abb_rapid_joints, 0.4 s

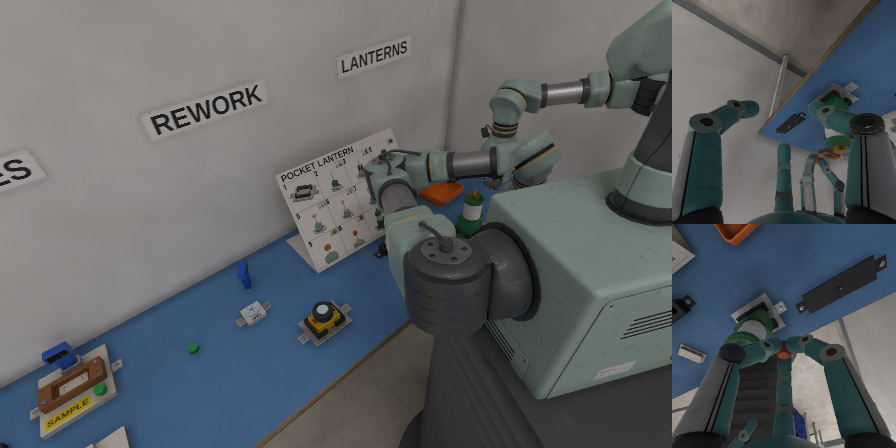R joints 101 35 -104 97 -113 99 -26, 520 -185 160, 0 -1 -100, -56 -83 0, 11, tips 0 -12 146, 10 5 146, -14 9 146. L joints 80 -3 -80 123 -157 119 166, 339 -147 171, 26 -32 -91, 11 95 -30, 64, tips 0 40 147, 35 -20 147, -35 -20 146. Torso joints 358. Base. Camera -207 374 717, 77 -10 -63, -21 -97 -10
T_ROB_R: MoveAbsJ [100.9,35.4,-103.6,96.9,-112.8,98.7,-26.1], vmax, fine, tool0;
T_ROB_R: g_MoveTo 10.6;
T_ROB_R: Set_thumb [0.0,-11.6,145.8];
T_ROB_R: Set_index [10.1,5.3,145.7];
T_ROB_R: Set_middle [-14.3,9.1,146.2];
T_ROB_L: MoveAbsJ [79.8,-2.7,-80.3,122.7,-157.0,118.6,166.0], vmax, fine, tool0;
T_ROB_L: g_MoveTo 64.5;
T_ROB_L: Set_thumb [0.0,40.2,146.7];
T_ROB_L: Set_index [35.2,-19.9,146.9];
T_ROB_L: Set_middle [-34.7,-20.0,146.2];
Set_torso [358.0];
Set_base [0.0,0.0,0.0];

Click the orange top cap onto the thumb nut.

T_ROB_R: MoveAbsJ [104.1,28.9,-100.8,97.4,-110.5,102.5,-21.0], vmax, fine, tool0;
T_ROB_R: g_MoveTo 20.2;
T_ROB_R: Set_thumb [0.0,12.6,130.1];
T_ROB_R: Set_index [-19.4,-10.4,121.7];
T_ROB_R: Set_middle [16.7,-9.3,121.9];
T_ROB_L: MoveAbsJ [79.8,-2.8,-80.3,122.6,-157.0,118.6,165.9], vmax, fine, tool0;
T_ROB_L: g_MoveTo 64.8;
T_ROB_L: Set_thumb [0.0,39.9,146.7];
T_ROB_L: Set_index [34.9,-19.7,147.0];
T_ROB_L: Set_middle [-34.5,-19.9,146.1];
